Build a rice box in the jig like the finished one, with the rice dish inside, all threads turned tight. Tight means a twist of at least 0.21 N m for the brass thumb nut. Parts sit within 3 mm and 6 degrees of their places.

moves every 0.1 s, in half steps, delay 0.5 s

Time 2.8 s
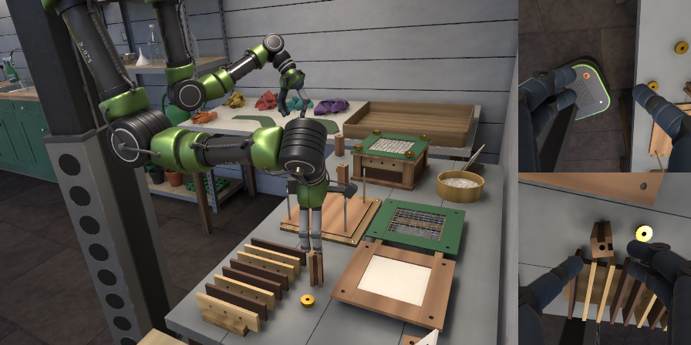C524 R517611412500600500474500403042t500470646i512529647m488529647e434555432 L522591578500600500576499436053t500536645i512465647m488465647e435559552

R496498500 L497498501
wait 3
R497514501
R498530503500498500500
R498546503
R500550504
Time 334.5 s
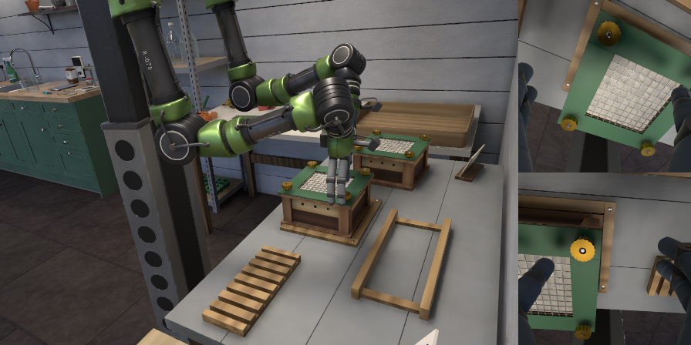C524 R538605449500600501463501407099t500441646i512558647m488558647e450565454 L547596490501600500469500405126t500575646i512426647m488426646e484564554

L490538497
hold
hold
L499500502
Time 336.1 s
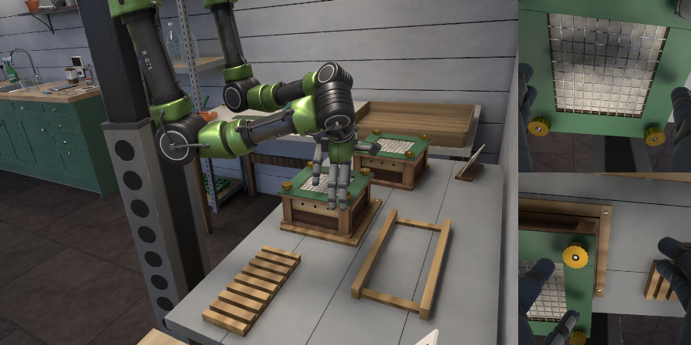C524 R539605448500600500463500407099t500441646i512558647m488558647e450565454 L535606483500600500448500414126t500575646i512426647m488426646e480565555

R497528501 L497538501
R497520501 L497536501
R498508499 L497534501
R504502486 L499524502
R510500471 Lm500501501
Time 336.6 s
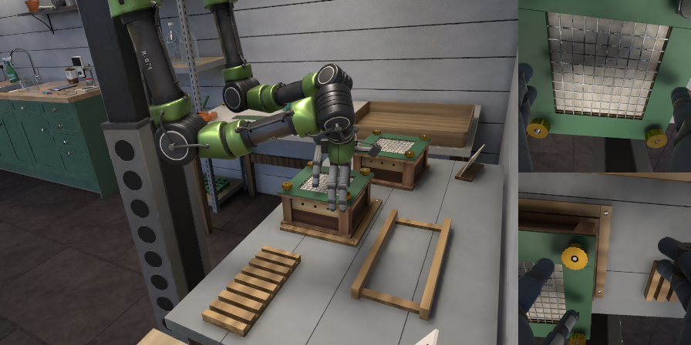C524 R538607448500600500463500407099t500441646i512558647m488558647e449565454 L535608483500600499448500414126t500575646i512426647m488426646e480565555

R516500463499500502500
R514500462 Li500503501
R506500464 Lt500499500m500502502
R495500466t500507501
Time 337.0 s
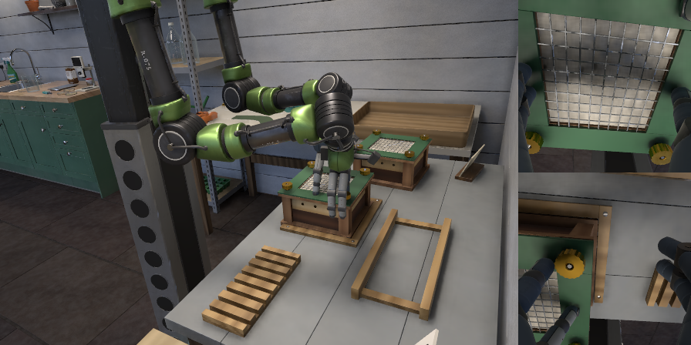C524 R538611448500600500463500407099t500441646i512558647m488558647e449565454 L535612483501600499448500414126t500575646i512424646m488425646e480565555

R481500470t500508501 L498522503i500503501m500503501
R472500476t500510502 Lm500503501
R463500487t500510502
R459500499t500506501 Lt500498501
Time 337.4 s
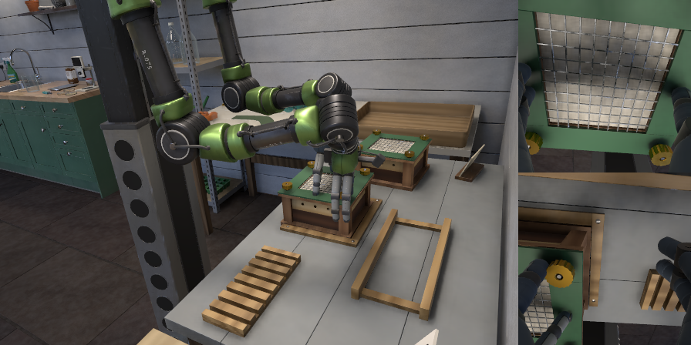C524 R540611443500600500464500407106t500435644i512558647m488558647e453564452 L535613483501600500448500414126t500576645i512425646m488425646e480565555

R459502510 Li500504502m500504502
R468500518t500499500 Lt500498501m500505502
R478500524t500496499
R487500529t500495499 Li500505502
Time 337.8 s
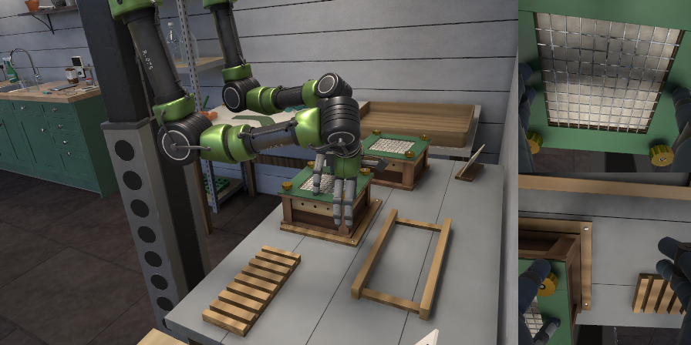C524 R539610437501600500462500408099t500442645i512558647m488558647e451564452 L535613483500600500448500414126t500576645i512425646m488424646e480565555

R498500531 Lm500506502
R507500530t500495499
R517498526 Li500506502
R526500523t500494499 Lm500507502
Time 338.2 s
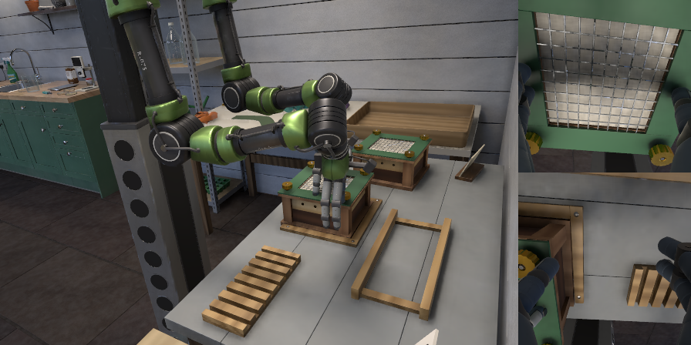C524 R532611439500600500463500407095t500446646i512558647m488558647e446565454 L535613483501600500448500414126t500576645i512425646m488424646e480565555

R532498512
R537498504t500496500 Lt500497502m500507503
R536500491 Li500506503
R531500484t500501501
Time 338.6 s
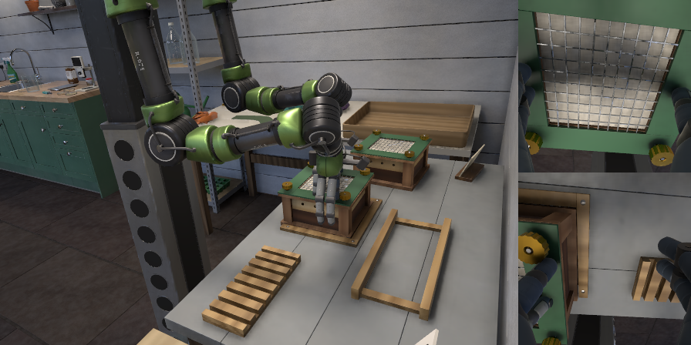C524 R531611444500600500464500407097t500444646i512558647m488558647e444565455 L535613483501600500448500414126t500576645i512425646m488424646e480565555

R524500475t500503501 Lm500507503
R516500470t500504501 Lt500496501i500506502
R504500467t500506501
R494500468t500508501 Lm500507503
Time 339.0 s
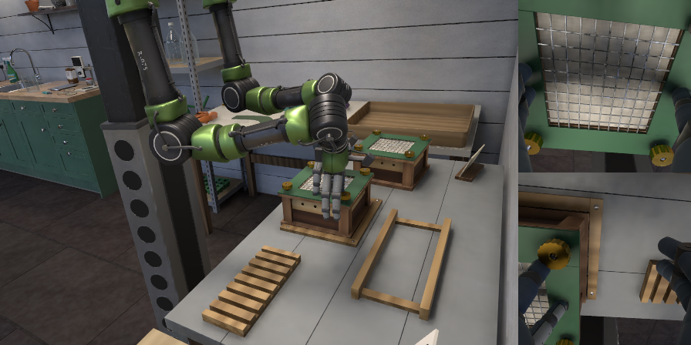C524 R536611446500600500464500407104t500437645i512558647m488558647e449565454 L535613483501600500448500414126t500576645i512425646m488425646e480565555

R483502471t500509501
R472502476t500511502 Lt500495502
R463502487t500510502 Li500506502m500508503
R459502499t500506501
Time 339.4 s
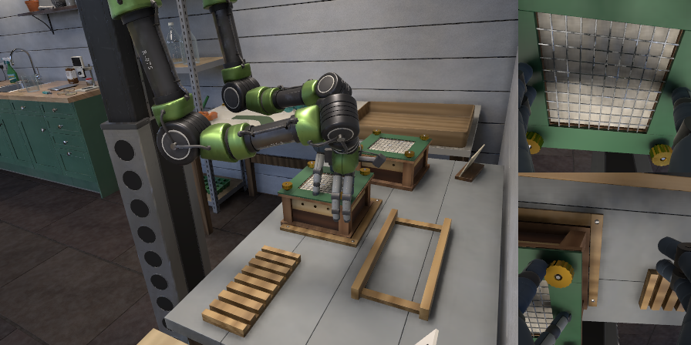C524 R540610442500600500463500407106t500435645i512558647m488558647e453564452 L535612483501600500448500414126t500576645i512426647m488425646e480565555

R459502510 Li500507503
R468500518t500499500
R477500523t500496499
R485500528t500495499 Lt500495503
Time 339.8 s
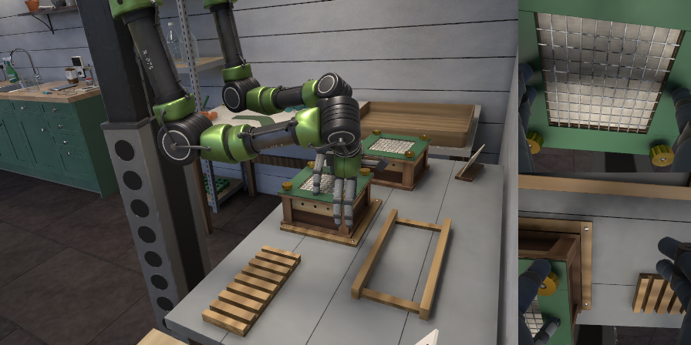C524 R539610437501600500462500408099t500442646i512558647m488558647e451564452 L535613483501600500448501414126t500576645i512425646m488425646e480565555

R496502530t500494499 Li500508503m500509504
R507500530
R517500526t500495499 Lm500510503
R526500523t500495499 Lt500495502
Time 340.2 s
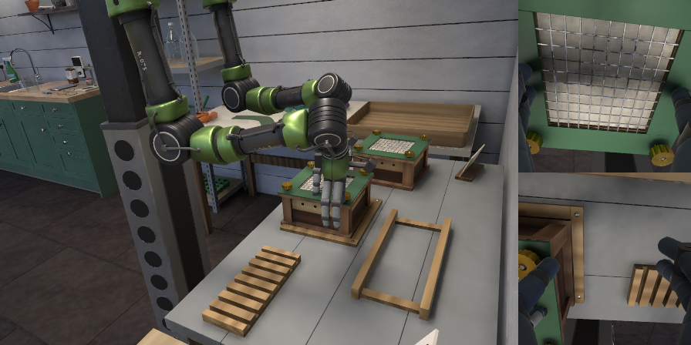C524 R532610439500600500463500407095t500446646i512558647m488558647e446565454 L535613483501600500448500414126t500576645i512425646m488425646e480565555

R532500512t500496499
R536500503
R536500491t500499500
R532500482t500501501 Lt500494502
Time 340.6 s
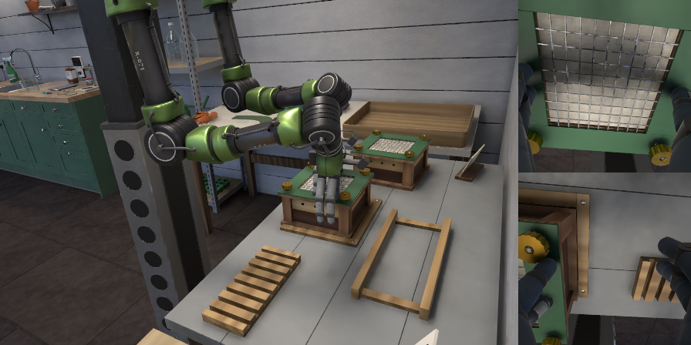C524 R531611444500600500464500407098t500443646i512558647m488558647e444565455 L535612483501600500448500414126t500575646i512426647m488425647e480565555

R524500475t500503501
R514500469 Lm500510504
R504500467t500506501
R494502468t500507502
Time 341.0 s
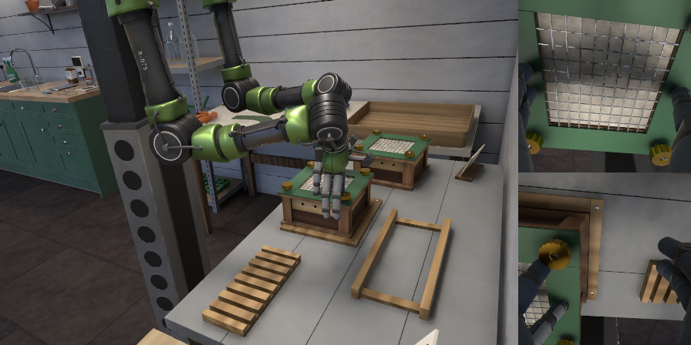C524 R535611446500600500464500407103t500438645i512558647m488558647e447565454 L535612483501600500448500414126t500576646i512426647m488426646e480565555

R482502473t500509502 Lt500493502
R471502478t500511502
R463502487t500511502
R459502499 Lt500493503
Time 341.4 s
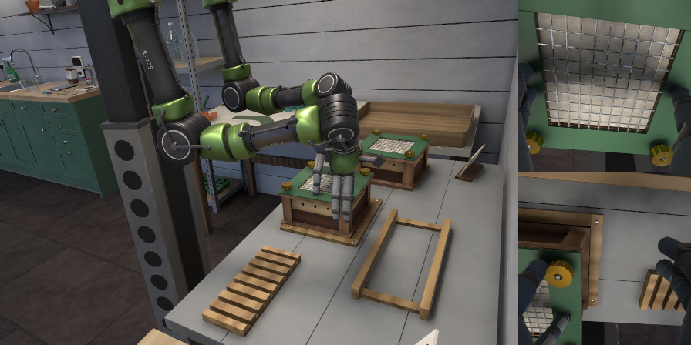C524 R540610442500600500463500407106t500435644i512558647m488558647e453564452 L535612483501600500448500414126t500576645i512426647m488426646e480565555

R459502510
R469500516t500498499 Li500509502
R477500523t500495499 Li500509503m500511504
R485502528t500495499 Lt500493503
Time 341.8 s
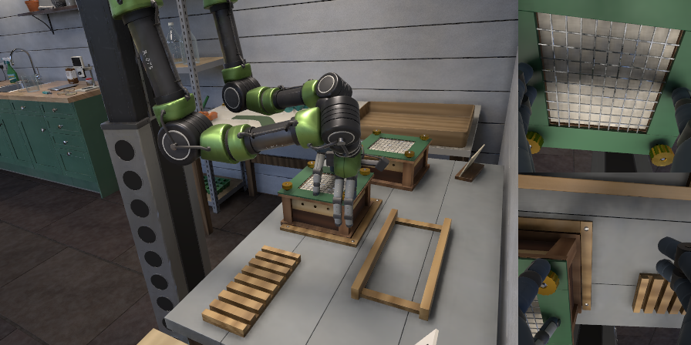C524 R539610437501600500462500408099t500442646i512558647m488558647e451564452 L535613483501600500448501414126t500576645i512426647m488425647e480565555

R496502530t500494499
R506500532t500495499 Lm500512504
R518500527t500495499
R526500523t500494499 Lt500493503
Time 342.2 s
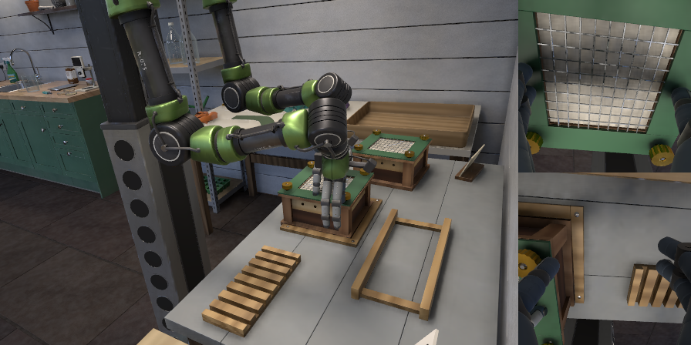C524 R532610439500600500463500407095t500446646i512558647m488558647e446565454 L535612483501600500448500414126t500575645i512426646m488425646e480565555

R532500512
R535500505
R526500499
Rt500501500
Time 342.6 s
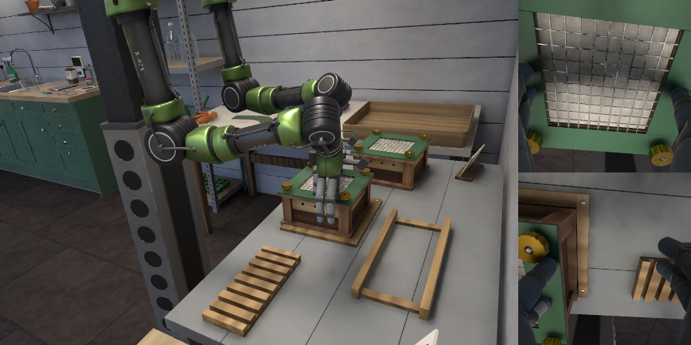C524 R531611444500600500464500407098t500443646i512558647m488558647e444565455 L535612483501600500448500414126t500575645i512426646m488425646e480565555

Rt500503501 Lm500512503
hold
Rt500504501
Rt500504501 Lm500512504
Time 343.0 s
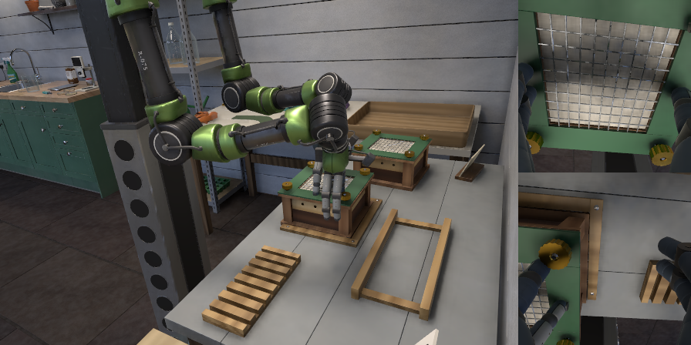C524 R536611446500600500464500407104t500437645i512558647m488558647e448565454 L535612483501600500448500414126t500576645i512426647m488426647e480565555

R506500494t500505501
R514500488 Lt500492503
R520500479t500505501
R518500471t500506501
R510502464t500507501
R499502462t500509501
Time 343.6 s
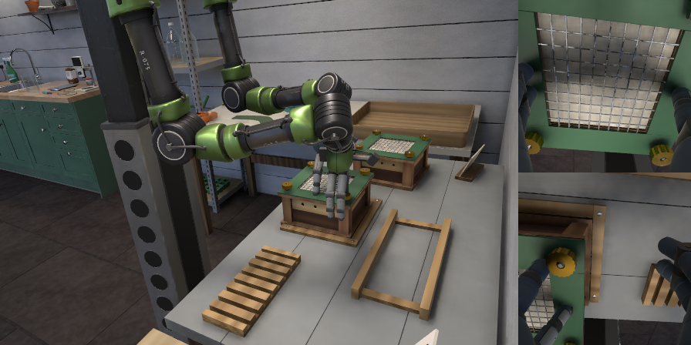C524 R537611446500600500464500407103t500438645i512558647m488558647e449565454 L535612483501600500448500414126t500576645i512426647m488426646e480565555

R487502467t500510501 Lt500491504
R476502474t500511501 Lm500511505
R465502484t500510501
R462502493t500505501 Li500508503
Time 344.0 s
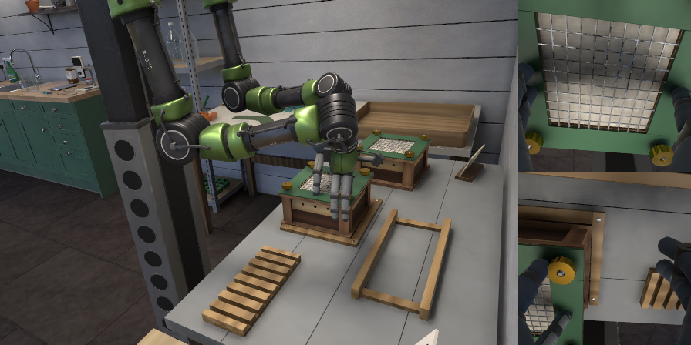C524 R540610443500600500464500407105t500436645i512558647m488558647e452564453 L535612483501600500448500414126t500576645i512426647m488426646e480565555

R462502505t500501501 Lm500512504
R469500512500498500500t500496500 Lt500492503
R474500519t500494499
R483500525
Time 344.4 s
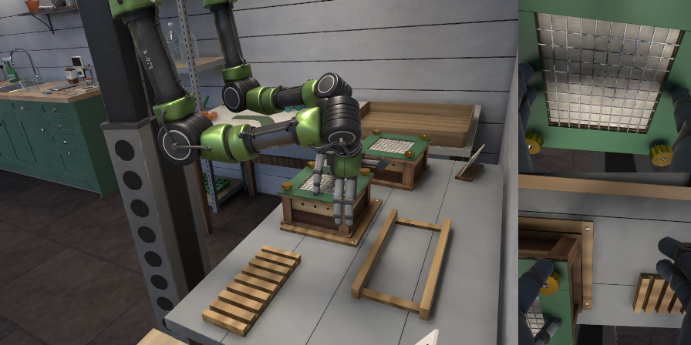C524 R539610438500600500462500407096t500444645i512558647m488558647e451564452 L535612483501600500448500414126t500575646i512426647m488426647e480565555

R491500530t500495499 Li500507503
R502500532t500495499 Lt500492502
R513500529t500494499
R522500525 Lt500493502
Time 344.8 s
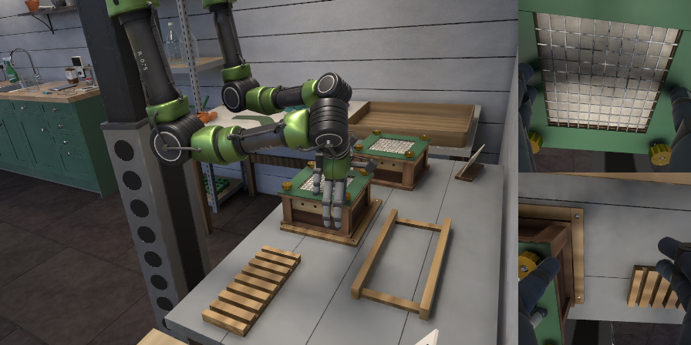C524 R532611438500600500463500407095t500446646i512558647m488558647e446565454 L535612483501600500448500414126t500575646i512426647m488426647e480565555

R529500518
R534500509t500496500
R537500497
R536500487 Lm500513503
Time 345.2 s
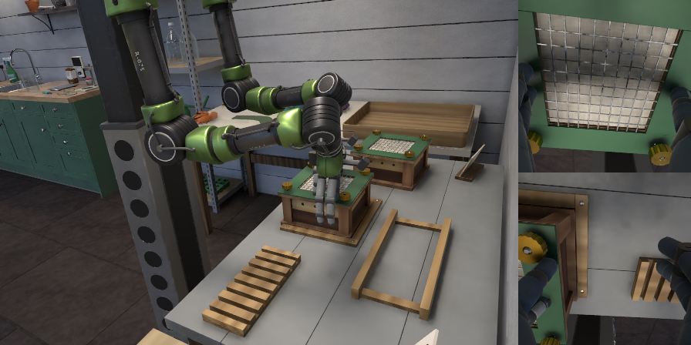C524 R531611443500600500463500407098t500442645i512558647m488558647e444565455 L535612483501600500448500414126t500574646i512426647m488425647e480565555

R529500480t500502501 Lt500493503
R519500472t500504501 Li500507502
R510500468t500505501
R499500467t500507501
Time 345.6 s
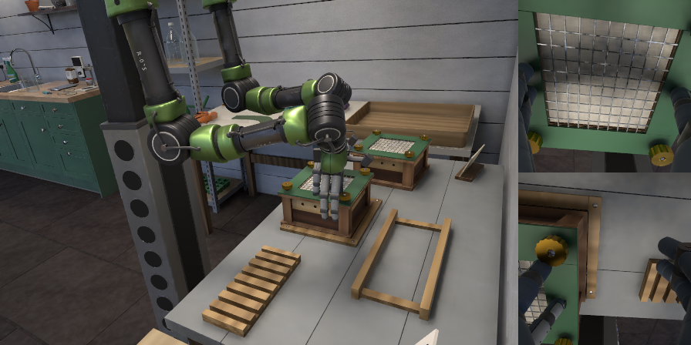C524 R535611446500600500464500407104t500437645i512558647m488558647e448565454 L535612483501600500448501414126t500575645i512426647m488426647e480565555

R488502469t500509501
R476502474t500510501 Lt500492504m500511504
R466502482t500510501 Li500506502
R460502492t500508501 Lt500491504
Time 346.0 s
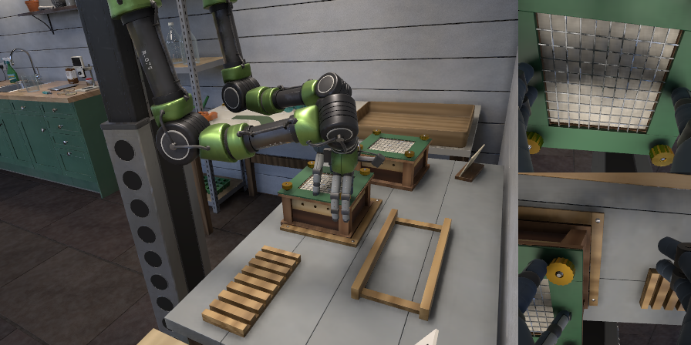C524 R540610443500600500463500407106t500435645i512558647m488558647e452564452 L535612483501600500448501414126t500576645i512427647m488427646e480565555

R459502506 Lm500511504
R466502514t500500501 Lm500511504
R473500521t500496500
R482500526t500495500
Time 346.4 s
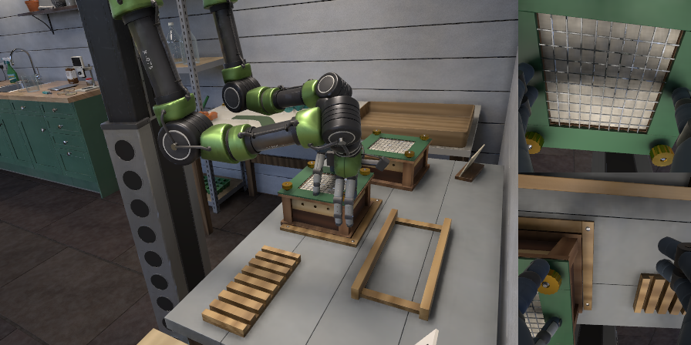C524 R539610438501600500462500408100t500441645i512558647m488558647e451564452 L535612483501600500448501414126t500576645i512427647m488427646e480565555

R491500530t500495499
R502500532t500494499 Lt500492502
R513500529t500495499
R521500527t500494499 Lt500493502i500506503
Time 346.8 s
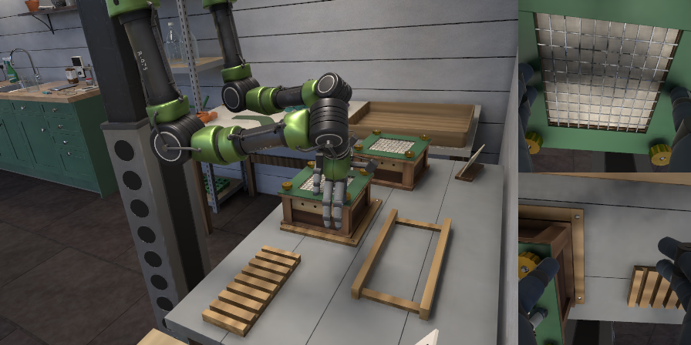C524 R533611438500600500463500407095t500446646i512558647m488558647e446565454 L535612483501600500448500414126t500575646i512426646m488426646e480565555

R531500519t500494499 Lm500511505
R536500510t500495499
R539500498t500497499
R535500488 Li500507502
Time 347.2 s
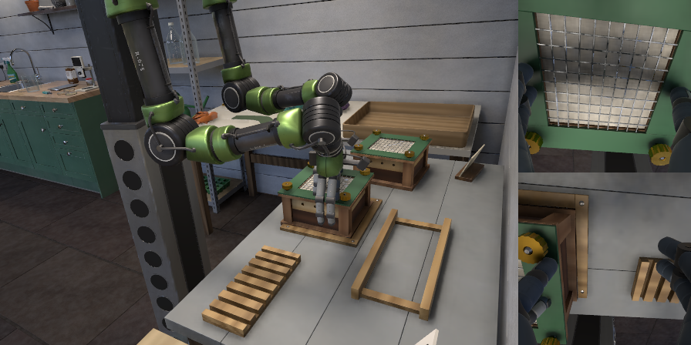C524 R531611442500600500463500407096t500444646i512558647m488558647e444565455 L535612483501600500448500414126t500575646i512426646m488426646e480565555

R527500479t500501500
R519500472t500503501 Lt500494503m500511503
R510500468t500505501 Li500506502
R501500468t500507501
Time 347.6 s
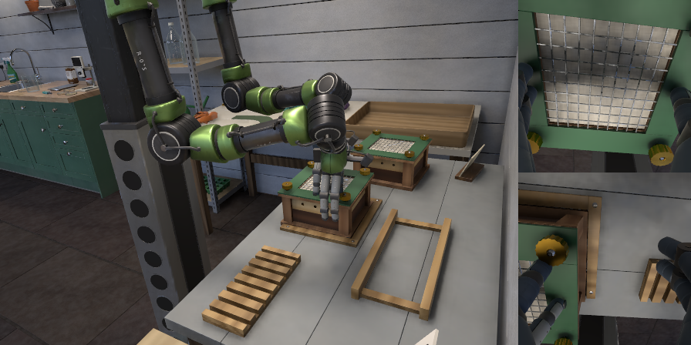C524 R534611446500600500464500407103t500438645i512558647m488558647e447565455 L535612483501600500448501414126t500574645i512426647m488426647e480565555

R488502469t500509502
R479502473t500510502 Li500505502m500510503
R466502482t500511502
R460502492t500510502 Lt500492503i500504502
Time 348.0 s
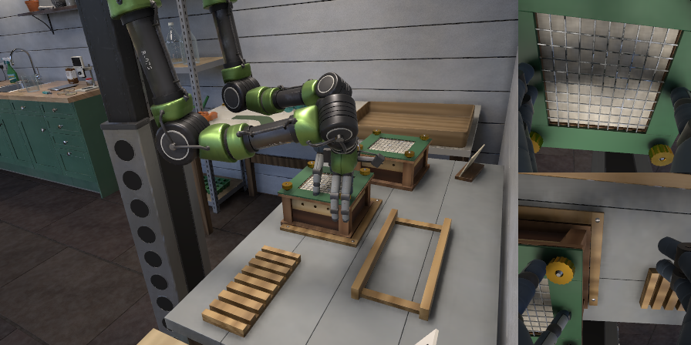C524 R540611443500600500463500407107t500434644i512558647m488558647e452564452 L535612483501600500448501414126t500575645i512427647m488427647e480565555

R457502505t500506501 Lm500510503
R463502515t500501500 Li500505502m500510503
R473500521t500496499
R482500526t500495499
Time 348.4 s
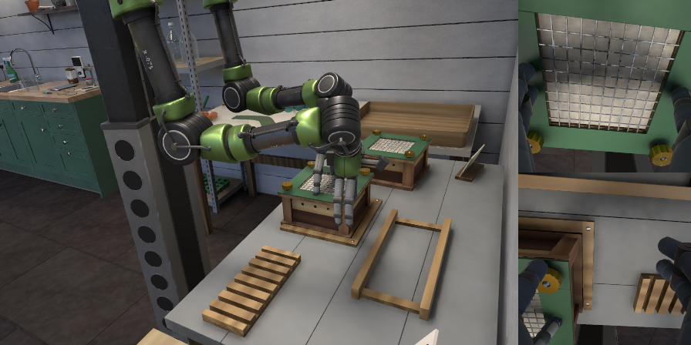C524 R539610438501600500462500408102t500439645i512558647m488558647e452564452 L535612483501600500448501414126t500576645i512427647m488427647e480565555

R491502530
R502502532t500495500
R513500529t500495500
R522500525 Lt500494502i500505501
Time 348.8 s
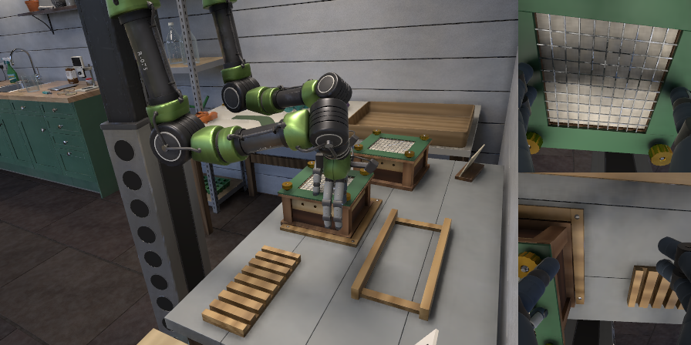C524 R532611438500600500463500407094t500446646i512558647m488558647e446565454 L535612483501600500448500414126t500575646i512426647m488426646e480565555

R531500519t500494499
R536500510 Lm500511504
R532498501t500497499 Li500505502
R520500498
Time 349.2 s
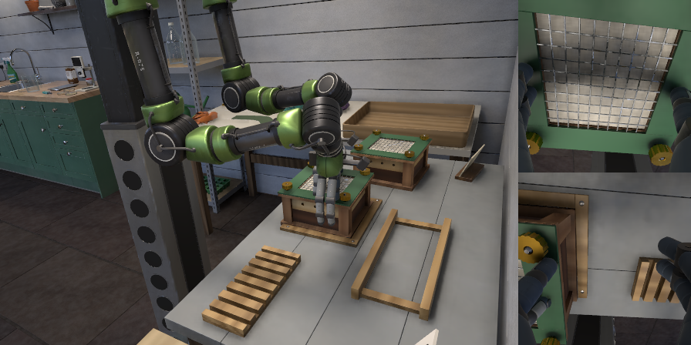C524 R531611443500600500463500407097t500444646i512558647m488558647e444565455 L535612483501600500448500414126t500575646i512426647m488426646e480565555

Rt500501500
R503500499t500503500
Rt500504500
Rt500505501 Lt500494503
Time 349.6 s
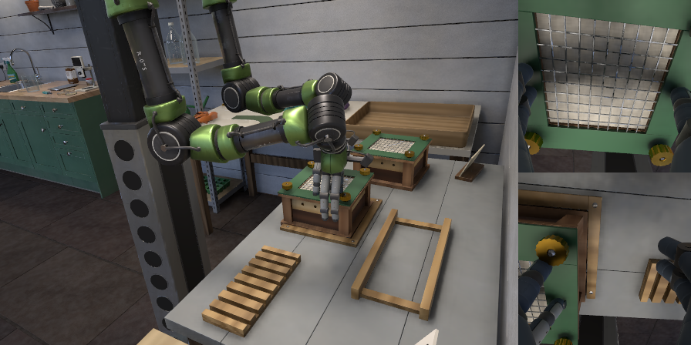C524 R535611446500600500464500407103t500437645i512558647m488558647e448565454 L535612483501600500448500414126t500575645i512426646m488426646e480565555

R504500498t500505501
R510500492t500505501 Lm500510504
R518500483t500506501
R518500474 Li500504502
R514500469t500507502 Lt500494502
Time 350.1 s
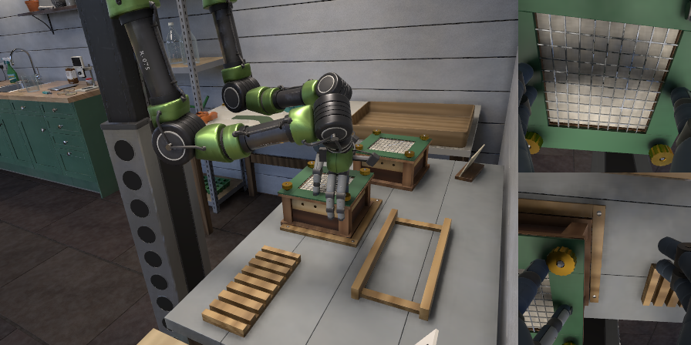C524 R537611446500600500463500407104t500437644i512558647m488558647e449565454 L535612483501600500448500414126t500575645i512426646m488426646e480565555

R505502465t500509502
R495502466t500511502
R481502470t500512502
R471502478
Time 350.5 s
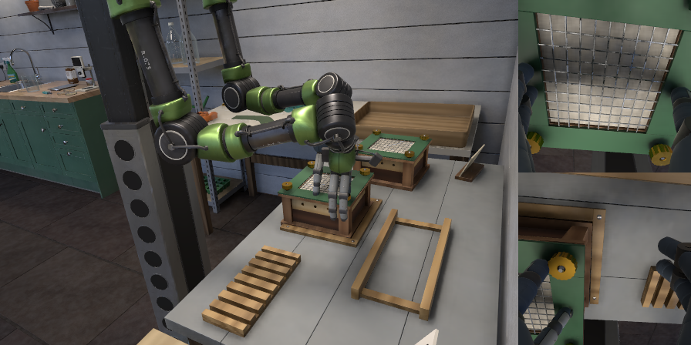C524 R539610444500600500464500407104t500437644i512558647m488558647e451565453 L535612483501600500448500414126t500575646i512427647m488427647e480565555

R462502489t500508501 Lm500509503
R461502500t500504501
R467502508t500498500
R472500516t500494499
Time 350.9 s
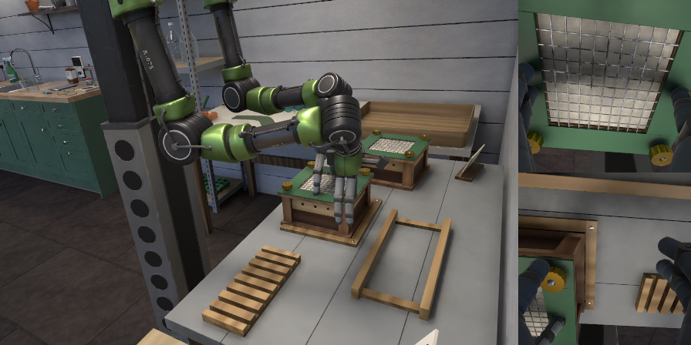C524 R540610439501600500462500407102t500438645i512558647m488558647e453564452 L535612483501600500448501414126t500575645i512427647m488427647e480565555

R479500523t500493499 Li500504501
R485500528
R496502533t500495499
R506500532t500495499 Li500504502
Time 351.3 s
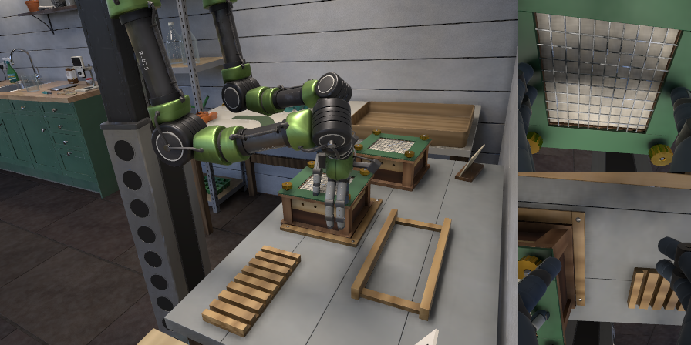C524 R534610438500600500463500407093t500448647i512558647m488558647e448565453 L535612483501600500448500414126t500575646i512426647m488426647e480565555

R518500527t500496499
R526500523t500496499
R532500512t500496499
R536500503 Lt500495502
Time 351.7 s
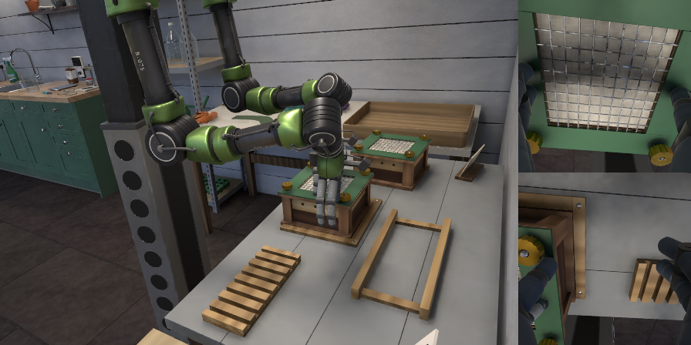C524 R531611442500600500463500407097t500443646i512558647m488558647e444565455 L535612483501600500448500414126t500575646i512426646m488426647e480565555

R536500491t500499500
R532500482
R524500475t500503501
R518500471t500505501
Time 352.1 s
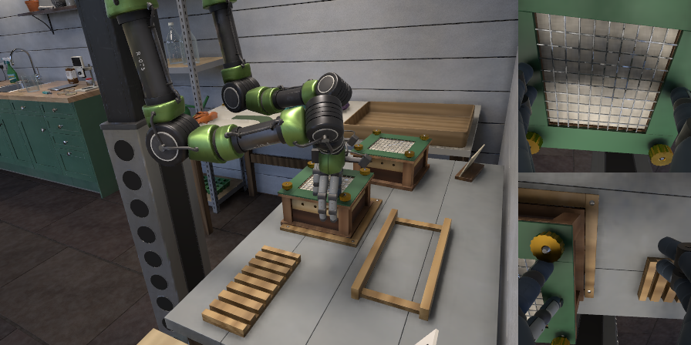C524 R534611446500600500464500407101t500439645i512558647m488558647e446565455 L535612483501600500448500414126t500575646i512426647m488426647e480565555

R517500468t500506502
R518500471t500508502
R513502478t500509502
Rt500506501 Li500504501
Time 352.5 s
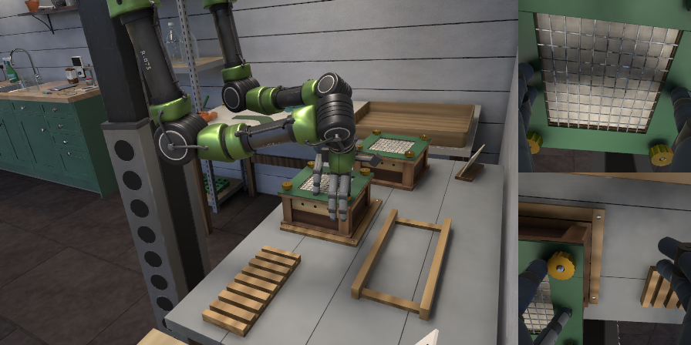C524 R539611444500600500464500407106t500435644i512558647m488558647e451565453 L535612483501600500448500414126t500575645i512426647m488426647e480565555

Rt500501500
Rt500498499
hold
hold
